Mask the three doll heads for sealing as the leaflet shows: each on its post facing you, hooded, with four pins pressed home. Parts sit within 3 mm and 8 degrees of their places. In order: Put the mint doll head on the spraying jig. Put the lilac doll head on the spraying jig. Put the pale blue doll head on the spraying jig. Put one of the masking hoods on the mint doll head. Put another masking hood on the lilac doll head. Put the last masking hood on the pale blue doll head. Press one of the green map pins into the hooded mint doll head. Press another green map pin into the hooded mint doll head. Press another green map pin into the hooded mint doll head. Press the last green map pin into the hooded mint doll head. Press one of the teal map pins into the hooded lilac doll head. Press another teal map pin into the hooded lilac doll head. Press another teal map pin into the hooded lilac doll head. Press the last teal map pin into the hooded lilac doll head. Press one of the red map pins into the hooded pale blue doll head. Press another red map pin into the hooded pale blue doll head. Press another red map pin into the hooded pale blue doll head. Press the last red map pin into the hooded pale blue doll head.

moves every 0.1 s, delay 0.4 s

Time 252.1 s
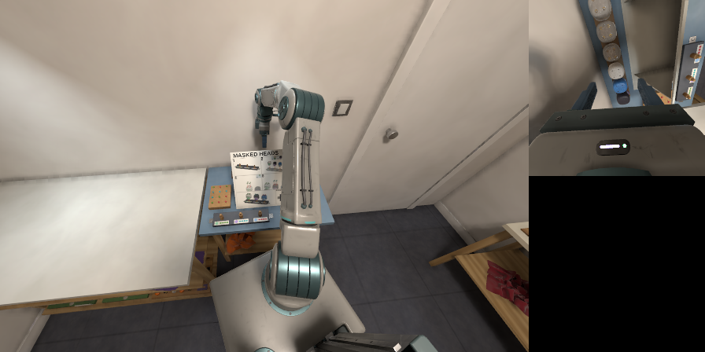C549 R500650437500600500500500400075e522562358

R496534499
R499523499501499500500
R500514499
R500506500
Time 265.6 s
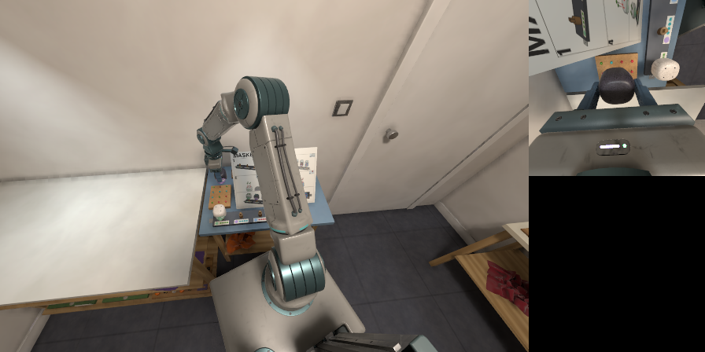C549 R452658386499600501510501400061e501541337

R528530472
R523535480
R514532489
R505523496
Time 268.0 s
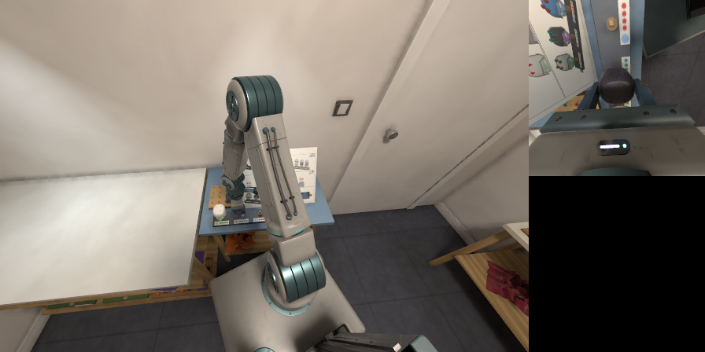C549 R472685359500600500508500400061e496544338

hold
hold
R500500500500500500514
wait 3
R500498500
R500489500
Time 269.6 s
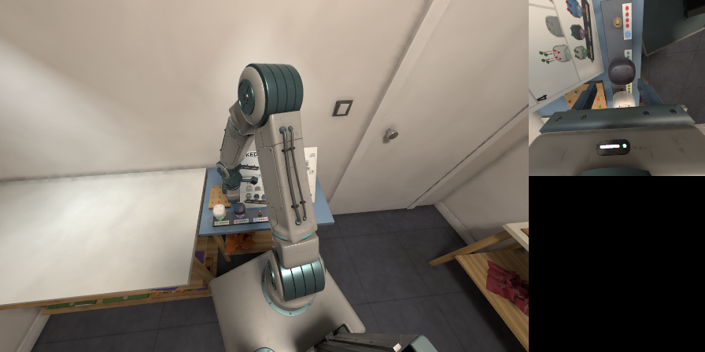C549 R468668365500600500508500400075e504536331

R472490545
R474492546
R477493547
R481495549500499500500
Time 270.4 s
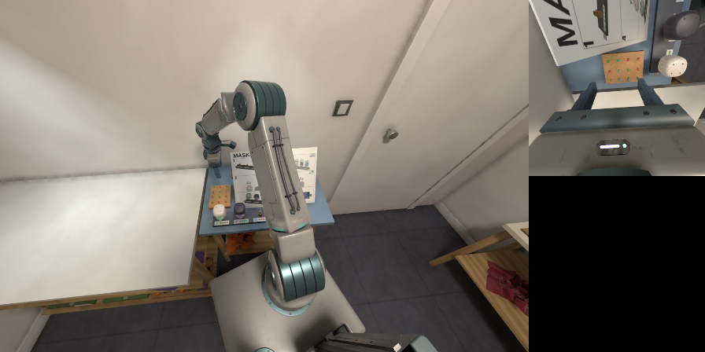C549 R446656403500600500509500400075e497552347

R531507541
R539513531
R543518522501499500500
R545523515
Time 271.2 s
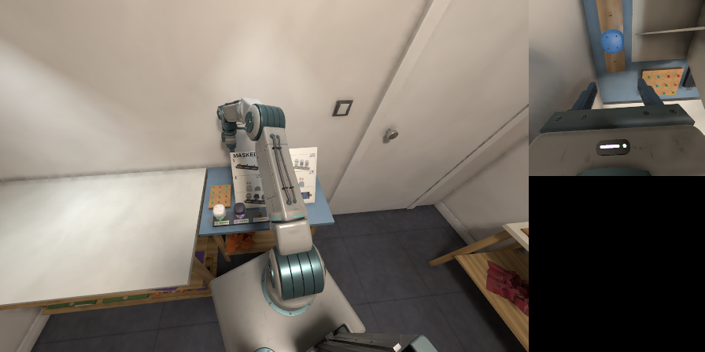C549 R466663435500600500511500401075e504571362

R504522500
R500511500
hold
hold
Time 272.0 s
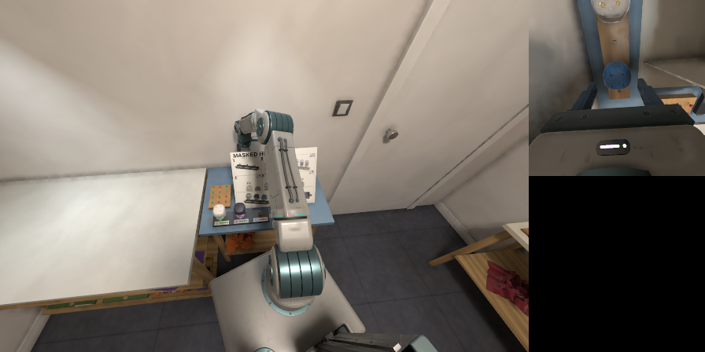C549 R477681436500600500511500401075e509578367

R500519500
R500514500
R500507500
hold
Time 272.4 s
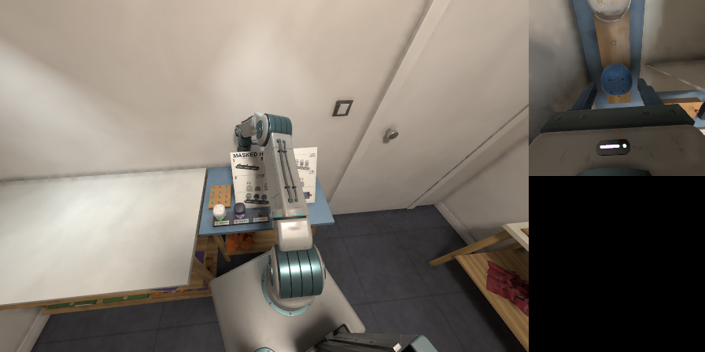C549 R477688436500600500511500401075e508583368

hold
R501500500500500500484
hold
R500500500
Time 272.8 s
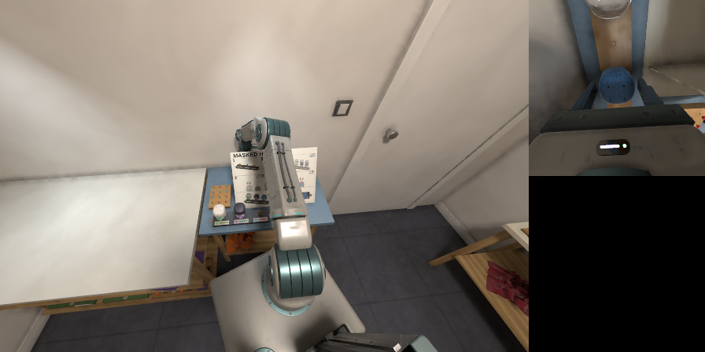C549 R477692436500600500511500401075e508586369

hold
R500498500500500500497
R500490500
R500480500
R497466499
R493455498
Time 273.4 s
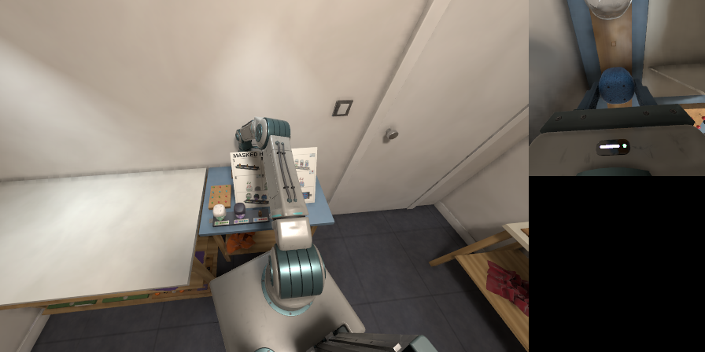C549 R477692436500600500511500401061e508585369

R485450497
R477452495
R470457492
R466461488
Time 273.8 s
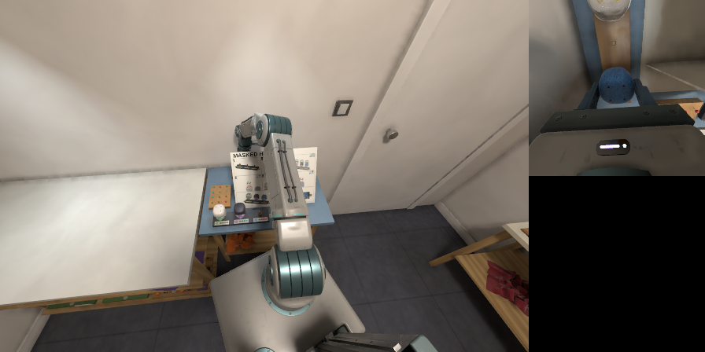C549 R476681436500600501511501401061e508577366

R464465482e487484488
R462470476
R465476469
R469480462
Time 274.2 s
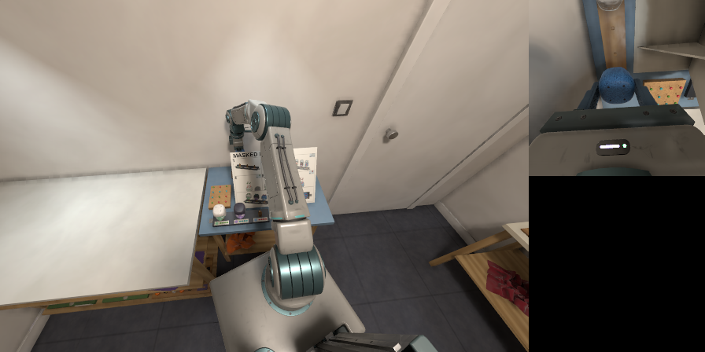C549 R466662433500600501511501401061e503568361

R479486455500501500500
R490491450
R502497448
R512502449
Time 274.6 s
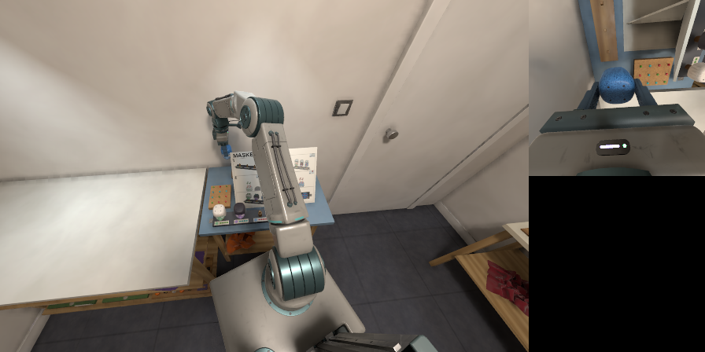C549 R450649422500600501511501401061e498559353

R523506452
R529508456
R534510460
R537513463499501500500
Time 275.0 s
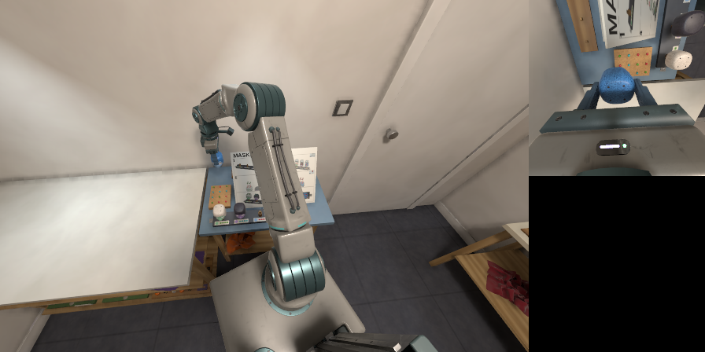C549 R447647401500600501510501400061e500545341

R540515467
R542517470
R543519473
R543521476
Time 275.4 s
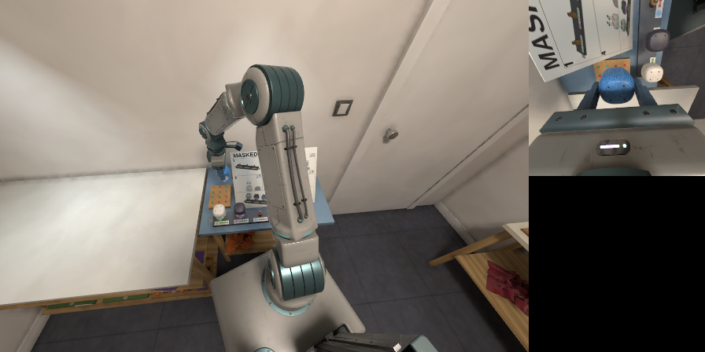C549 R460651382500600501510501400061e507536330

R543524479
R541528482
R535532487
R526534491
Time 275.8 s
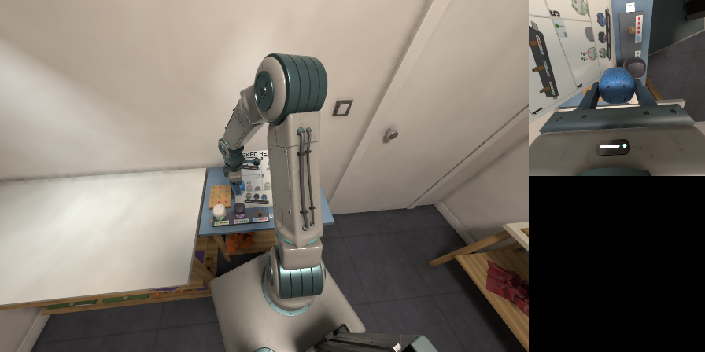C549 R477659369499600501509501400061e513532325

R515530495
R505523498
R501512499
hold
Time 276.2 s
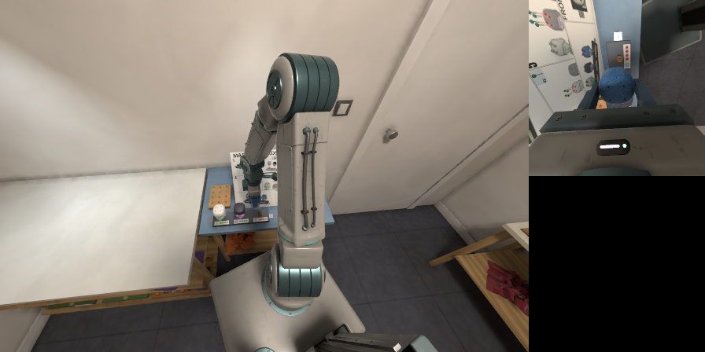C549 R494671362499600500509500400061e516535330

hold
hold
hold
R499502501
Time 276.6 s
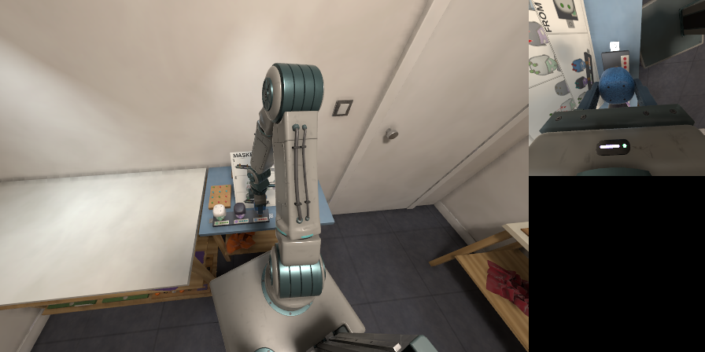C549 R496680361500600500509500400061e513538335

R499504501
R499505500
R500505500
R500505500
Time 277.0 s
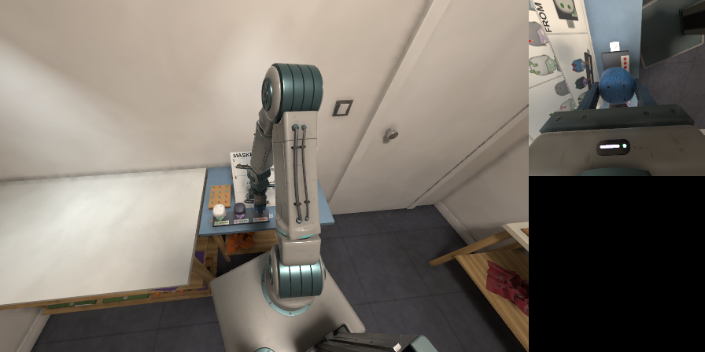C549 R496680361500600500509500400061e513539335

R500506500500501500500
R500505500
R500505500
R500505500
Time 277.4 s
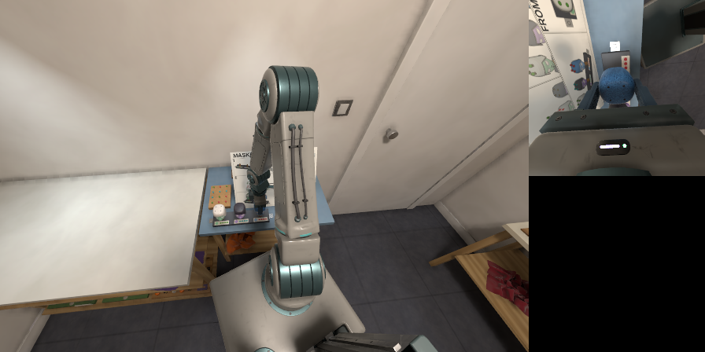C549 R496682361500600500509500400061e512540337

R500505500
hold
R500500500
hold
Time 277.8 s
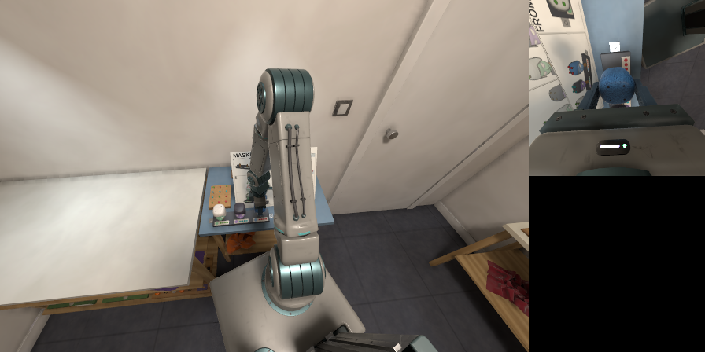C549 R496684361500600500508500400061e510542339

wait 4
R500500500500500500514
hold
hold
hold
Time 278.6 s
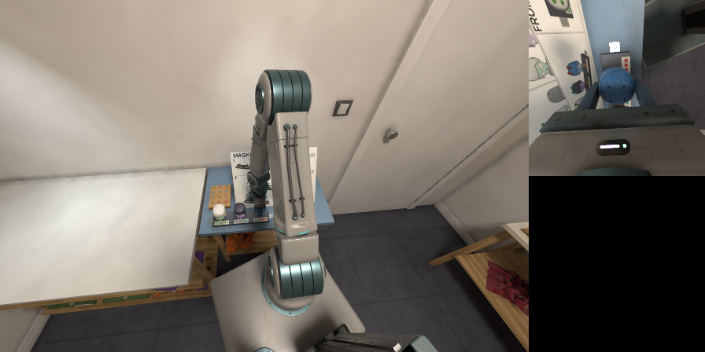C549 R496685361500600500508500400061e510542339

R500498500
R500490500
R501479501
R502466506
R504456512
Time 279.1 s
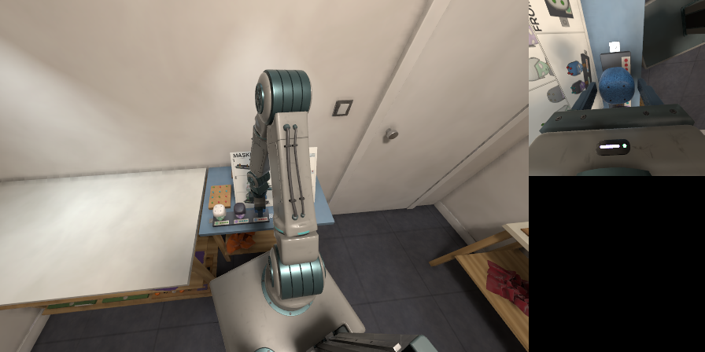C549 R496685361500600500508500400075e510542339

R505452518
R506452522500499500500
R506454527
R506456531500500500503
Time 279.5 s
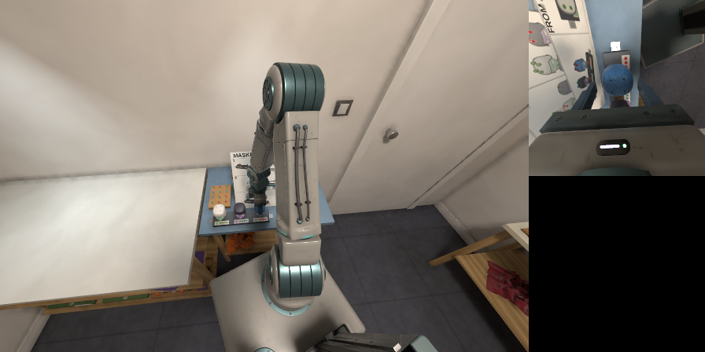C549 R496674363500600500508500400075e518534329

R506458535
R506460537
R506464540500499500500
R507468543
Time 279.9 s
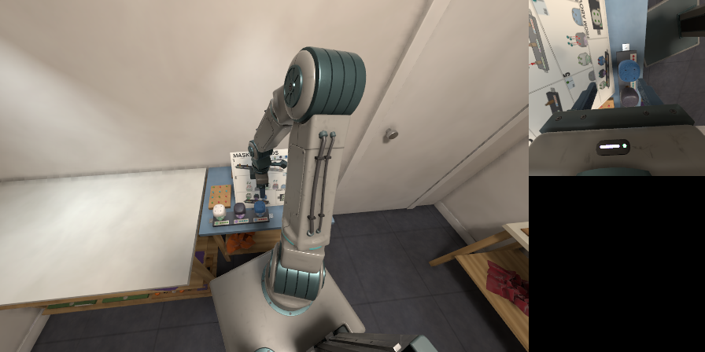C549 R499653373500600501509501400075e523529318

R506473546
R506477548
R506484551500499500500
R506491553
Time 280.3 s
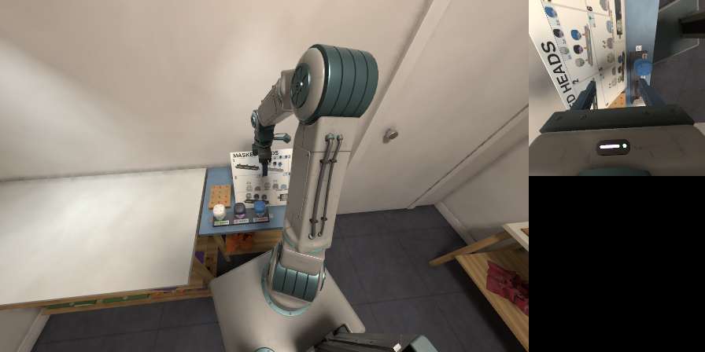C549 R502636390500600501509501400078e525530320

R506502553
R505512552
R505524547
R505535540
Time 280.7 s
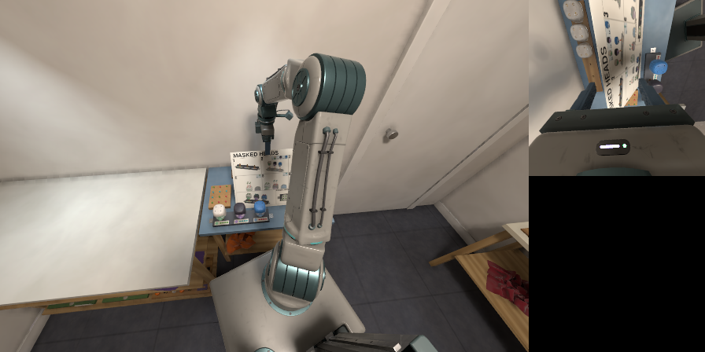C549 R505627411500600500510500401078e527538334

R504544530
R504549521
R503553512
R502554507
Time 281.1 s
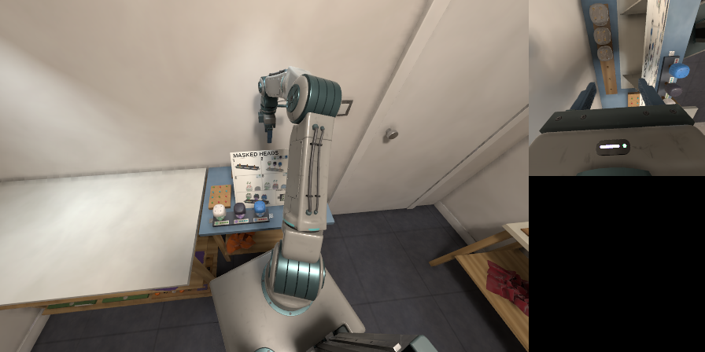C549 R508634432500600500510500401078e527554351

R501554502
R501553500
R501549499
R500543499
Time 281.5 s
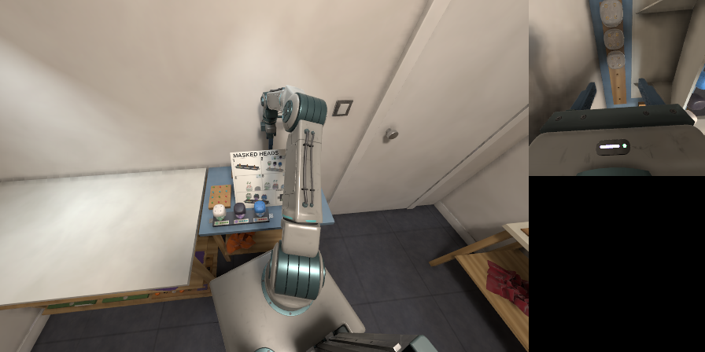C549 R509656440500600500511500401078e527566361

R500531499
R500518500
R500507500
R500502500
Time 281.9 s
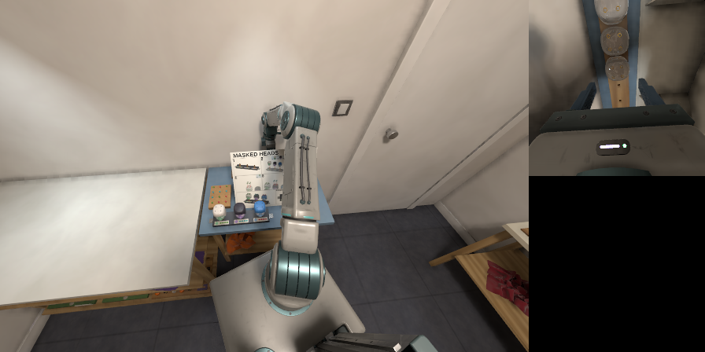C549 R510678440500600500511500401078e527577366

hold
hold
R501506500
R501513499
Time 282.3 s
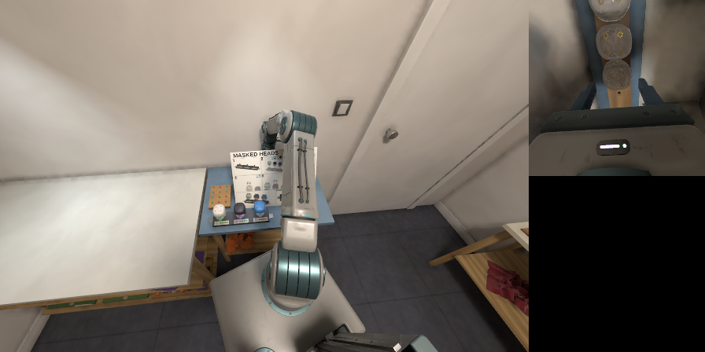C549 R510685440500600500511500401078e527579367

R501519499
R500521500
R500518500
R500513500
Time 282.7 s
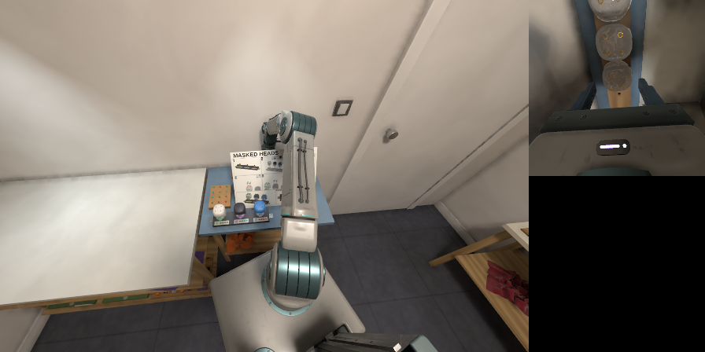C549 R510688440500600500511500401078e527581368

R500507500
hold
hold
R500499500500500500486
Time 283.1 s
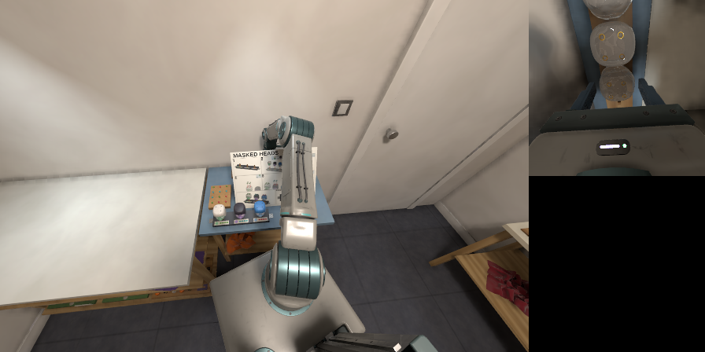C549 R510695440500600500511500401078e526586369

hold
hold
hold
hold
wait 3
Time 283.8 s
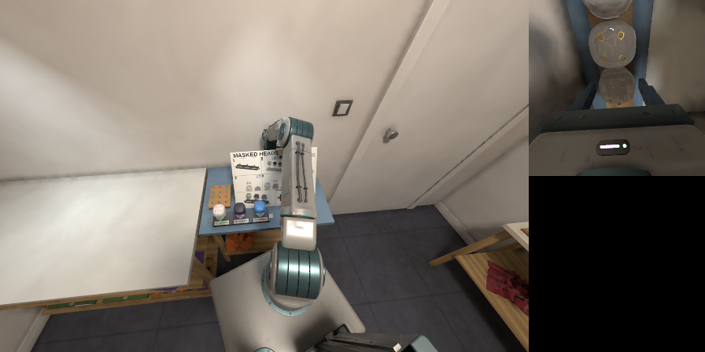C549 R510696440500600500511500401078e526586370

R500499500
R500495500
R500488500
R500477499
R500466499
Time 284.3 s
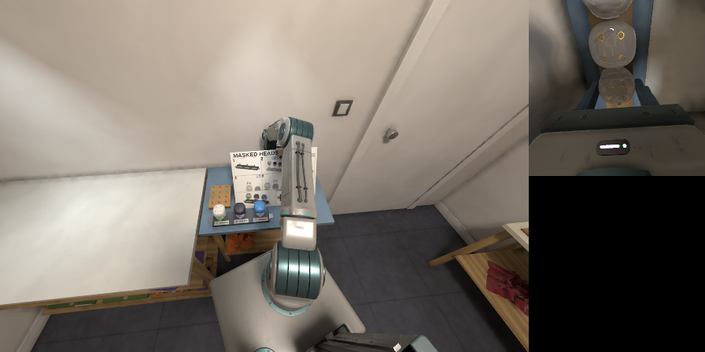C549 R510695440500600500511500401065e526586370

R500456500
R500449500
R499447499
R498447497
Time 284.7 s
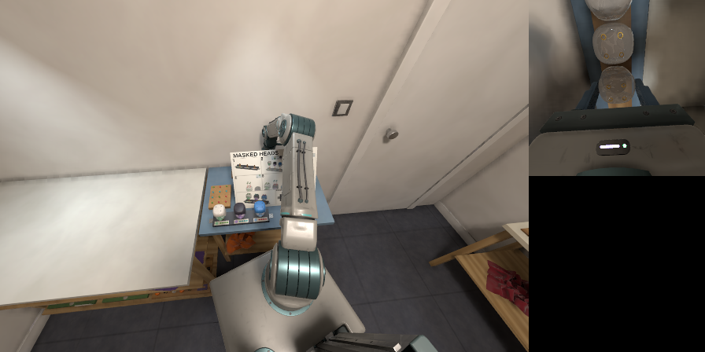C549 R510686440500600500511500401065e527580367

R496448494e503473484
R494448491
R490450486
R486452482
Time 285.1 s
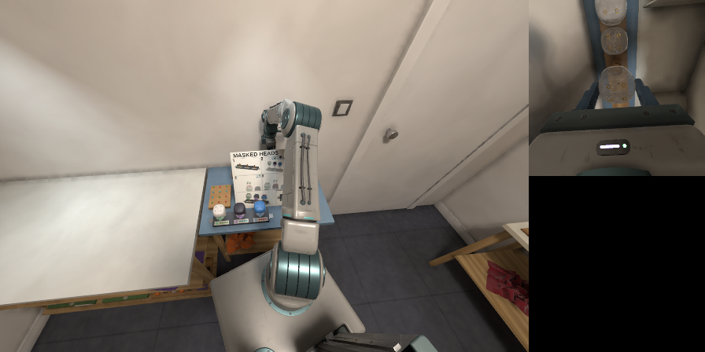C549 R510664439500600501510501401065e527568361

R482455477
R480460473
R476467468
R472474464
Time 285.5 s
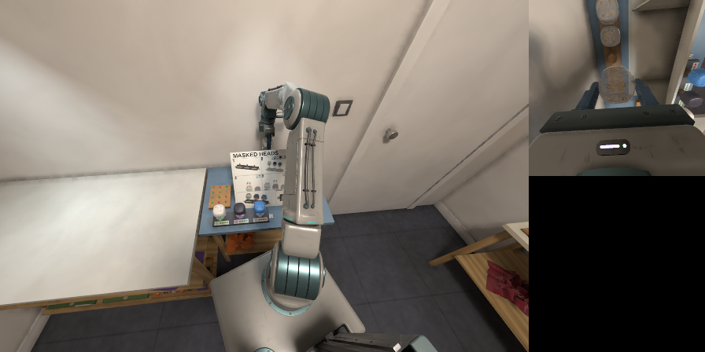C549 R504640432500600501510501401065e526555353

R470484461
R469492459
R468502458
R469509459
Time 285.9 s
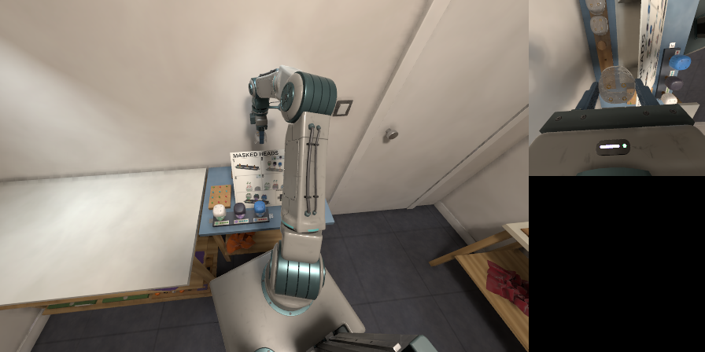C549 R495627420500600501510501401065e522543341

R470517460500501500500
R471522462
R473526463
R474528464
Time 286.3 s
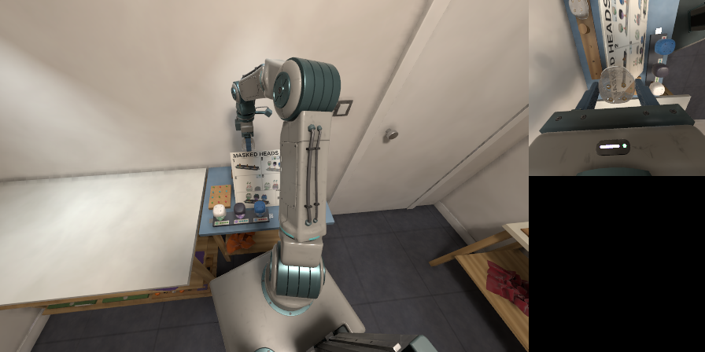C549 R480628401500600501510501401065e518535330

R475530464
R476531464
R476531465
R476531464499501500500
